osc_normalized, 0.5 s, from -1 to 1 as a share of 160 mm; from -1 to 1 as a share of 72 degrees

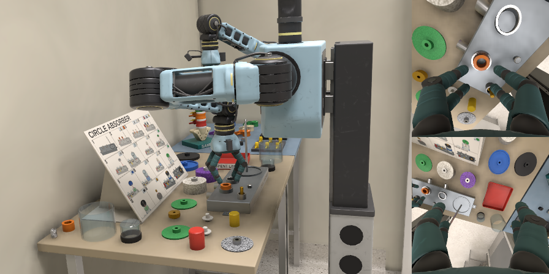R 363 -300 322, 1 0 -100, 34 -94 0, 112, tips 19 -66 131, 19 66 131, -19 66 131, -19 -66 131. L 245 -14 90, 0 0 -100, -85 -53 0, 40, tips 19 29 131, 19 -27 131, -19 -27 131, -19 26 131. Base. Camera -75 1166 506, 30 -93 -23, -95 -29 -5

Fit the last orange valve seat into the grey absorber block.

[0.000, 0.000, 0.000, 0.000, 0.000, 0.000, -1.00, 0.000, 0.000, 0.000, 0.000, 0.000, 0.000, 0.000, 0.000, 0.000, 0.000, 0.000, 0.000, 0.073, 0.223, 0.205, 0.024, 0.024, 0.281, 0.26, 0.000, 0.003, 0.007, 0.000, -0.019, 0.001, 0.000, -0.019, 0.001, 0.000, 0.025, 0.001, 0.000, 0.000, 0.000]
